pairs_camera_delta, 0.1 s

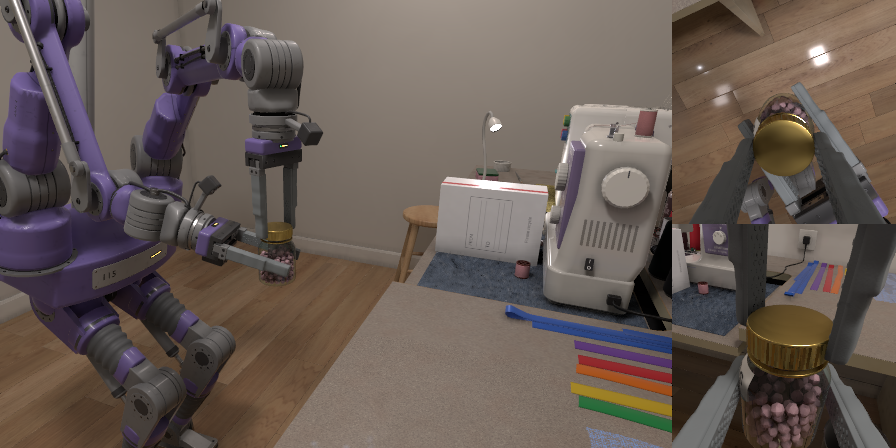R -78 59 743, 95 31 -6, -15 31 -94, 58. L -94 3 727, -2 95 32, -63 24 -74, 49. Camera 1107, 2 -95 -31

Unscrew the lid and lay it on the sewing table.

R: position x=+0 y=+0 z=-1 rotation rx=-0.1 ry=+1.2 rz=+0.3 grip=-10 | L: position x=+0 y=+0 z=+0 rotation rx=+0.4 ry=-23.3 rz=-7.7 grip=-10
